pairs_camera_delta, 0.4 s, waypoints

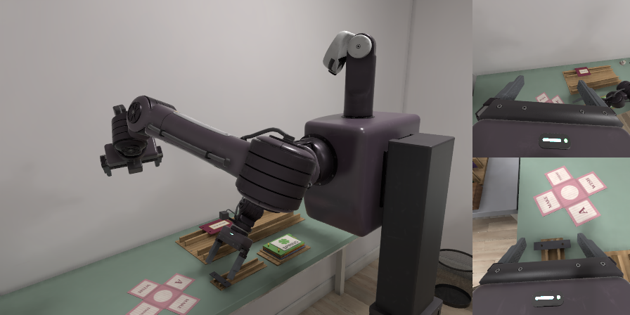R -51 345 1041, -49 85 -21, -63 -18 76, 105. L -266 23 856, -25 35 90, 93 -19 33, 110. Base. Camera 648, -3 -97 -25

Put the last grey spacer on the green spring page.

R: position x=+0 y=+29 z=+7 rotation rx=+0.0 ry=+0.0 rz=+0.1 | L: position x=+0 y=+0 z=+0 rotation rx=+0.0 ry=+0.0 rz=+0.0 | base forward=+0 left=+0 turn_left=+0.0
